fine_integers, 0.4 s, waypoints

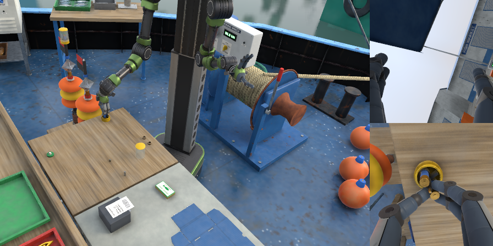R 461 -330 868, 5 5 -100, 38 92 7, 2, tips 0 -9 145, 12 9 146, -12 11 146. L 403 524 1431, 59 55 58, 43 40 -81, 126, tips 0 75 145, 12 -74 147, -12 -74 147. Base. Camera 1811 741 2178, -73 -27 -63, -42 90 10
46098,-33025,86816,6109,30381,903,159,0,-888,14498,1151,904,14638,-1152,1058,14641,40307,52373,143063,-8905,3876,-7547,12610,0,7516,14544,1152,-7407,14654,-1152,-7407,14654,0,0,0

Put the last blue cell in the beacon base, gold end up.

46080,-33009,86147,6104,30374,902,0,0,61,14107,1151,245,14376,-1152,309,14334,40287,52393,143059,-8902,3863,-7554,12610,0,7519,14543,1152,-7410,14652,-1151,-7410,14652,4,9,0
